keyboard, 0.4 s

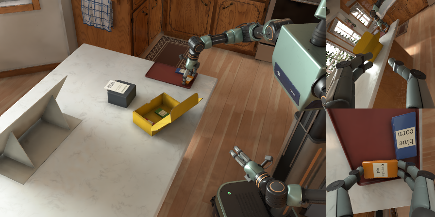R 194 1130 1509, -9 99 5, 52 0 85, 74, tips 0 -46 146, 12 45 147, -12 45 146. L 339 984 828, -36 22 91, 63 77 7, 34, tips 0 26 145, 12 -25 147, -12 -25 146. Base. Camera 2073, 3 67 74, 100 -4 0

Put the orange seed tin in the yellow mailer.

R> a2 r28 s2 x15
